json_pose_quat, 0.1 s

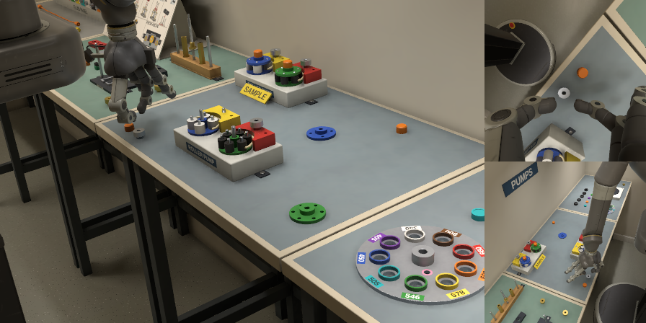R 346 222 53, 0 0 -100, 79 62 0, 28, tips 0 -27 158, 30 122 159, 0 25 160, -30 119 162. Base. Camera -175 -1113 602, 45 78 -44, 84 -54 -10
{"arm": {"position": [0.346, 0.222, 0.053], "rotation": [0.001, 0.438, 0.899, -0.002], "gripper": 0.028, "thumb": [0.000, -0.027, 0.158], "index": [0.030, 0.122, 0.159], "middle": [0.000, 0.025, 0.160], "ring": [-0.030, 0.119, 0.162]}, "base": [0.000, 0.000, 0.000]}

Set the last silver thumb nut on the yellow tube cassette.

{"arm": {"position": [0.346, 0.221, 0.049], "rotation": [-0.001, 0.442, 0.897, 0.001], "thumb": [0.000, -0.026, 0.158], "index": [0.030, 0.126, 0.156], "ring": [-0.030, 0.124, 0.156]}}
